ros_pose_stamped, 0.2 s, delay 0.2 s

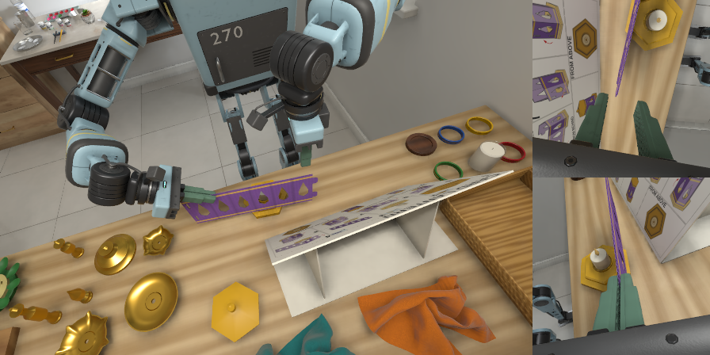R 520 -217 145, 10 81 -58, 99 -13 0, 2. L 548 9 230, 0 -1 -100, -99 14 0, 30. Base. Camera 885 -110 659, -58 6 -81, 28 95 -13
right_pose: {position: {x: 0.5203, y: -0.2173, z: 0.1450}, orientation: {x: -0.667, y: -0.587, z: -0.345, w: 0.304}}
right_gripper: {position: 0.0016}
left_pose: {position: {x: 0.5480, y: 0.0095, z: 0.2302}, orientation: {x: 0.656, y: -0.754, z: 0.003, w: 0.001}}
left_gripper: {position: 0.0302}
base: {forward: 0.0000, left: 0.0000, turn_left: 0.000}

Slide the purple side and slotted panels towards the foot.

right_pose: {position: {x: 0.5201, y: -0.2167, z: 0.1456}, orientation: {x: -0.667, y: -0.587, z: -0.344, w: 0.303}}
right_gripper: {position: 0.0004}
left_pose: {position: {x: 0.5480, y: 0.0110, z: 0.2004}, orientation: {x: 0.657, y: -0.754, z: 0.001, w: 0.000}}
base: {forward: 0.0000, left: -0.0001, turn_left: 0.000}
